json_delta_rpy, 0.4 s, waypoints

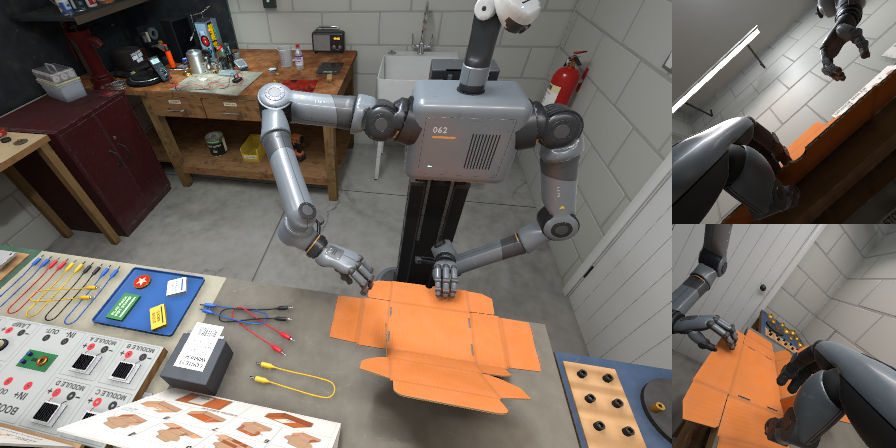R 420 -245 123, 11 36 -93, 29 88 37, 42, tips 16 17 123, 26 75 125, 6 76 125, -15 76 121. L 353 -7 4, 96 -3 -26, -26 11 -96, 20, tips 17 -28 123, 25 -64 124, 6 -63 124, -14 -63 121. Base. Camera 920 -190 831, -70 -15 -70, -16 99 -4

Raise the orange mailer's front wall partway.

{"right": {"position": {"x": 0.1, "y": 0.0, "z": -0.1}, "thumb": {"thumb_x": 0.1, "thumb_y": -0.3, "thumb_z": 0.0}, "index": {"index_x": -0.3, "index_y": 0.1, "index_z": 0.0}, "middle": {"middle_x": 0.0, "middle_y": 0.1, "middle_z": 0.0}, "ring": {"ring_x": 0.3, "ring_y": 0.1, "ring_z": 0.0}}, "left": {"position": {"x": 0.1, "y": 0.1, "z": -0.1}, "grip": 0.08, "thumb": {"thumb_x": 0.0, "thumb_y": -5.7, "thumb_z": 0.0}, "index": {"index_x": -0.2, "index_y": 6.4, "index_z": 0.1}, "middle": {"middle_x": 0.0, "middle_y": 8.0, "middle_z": 0.1}, "ring": {"ring_x": 0.3, "ring_y": 8.1, "ring_z": 0.1}}}
